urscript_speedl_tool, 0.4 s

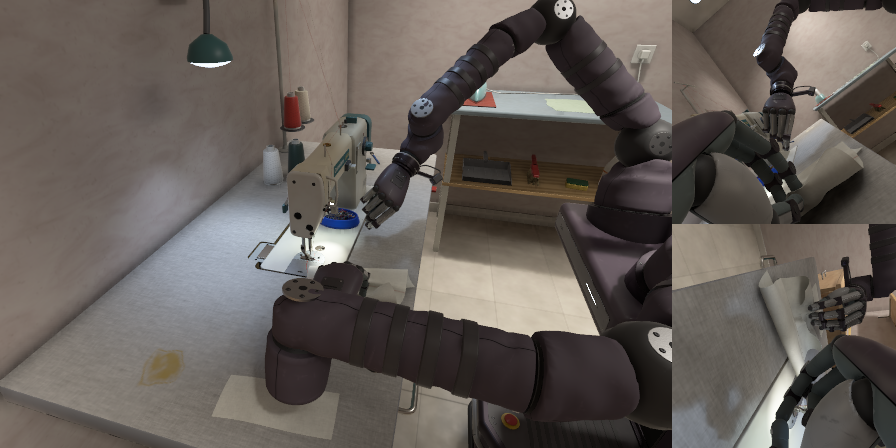R 68 455 770, -62 78 9, -12 1 -99, 0, tips 17 34 122, 18 47 123, 7 38 66, -9 37 57, -23 35 52. L 37 465 524, 20 74 64, -22 67 -71, 0, tips 17 -40 138, 23 -52 142, 5 -46 139, -12 -43 136, -28 -45 121. Camera 1261, 0 51 86, 100 0 0

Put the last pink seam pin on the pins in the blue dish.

speedl(in_tool([-0.074, -0.098, 0.086, 0.11, -0.16, 0.15]), a=5) # right
rq_move(255) # right
set_thumb([0.000, 0.000, 0.000]) # right
set_index([0.000, 0.000, 0.000]) # right
set_middle([0.000, 0.000, 0.000]) # right
set_ring([0.000, 0.000, 0.000]) # right
set_little([0.000, 0.000, 0.000]) # right
speedl(in_tool([0.000, 0.000, 0.000, 0.00, 0.00, 0.00]), a=5) # left
rq_move(255) # left
set_thumb([0.000, 0.000, 0.000]) # left
set_index([0.000, 0.000, 0.000]) # left
set_middle([0.000, 0.000, 0.000]) # left
set_ring([0.000, 0.000, 0.000]) # left
set_little([0.000, 0.000, 0.000]) # left
